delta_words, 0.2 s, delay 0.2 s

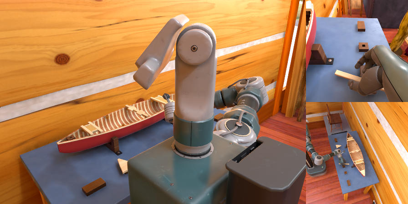R 118 598 1068, -21 83 51, 92 0 39, 17, tips 15 24 124, 15 70 125, 7 43 75, -10 40 66, -22 39 60. Base. Camera 650, -1 40 92, 100 3 0

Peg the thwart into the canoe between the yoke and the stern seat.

R left 2 down 22 away 4 tipaway 0 close 7t500505500i500496500m500500500r500500501l500500500 B500500500
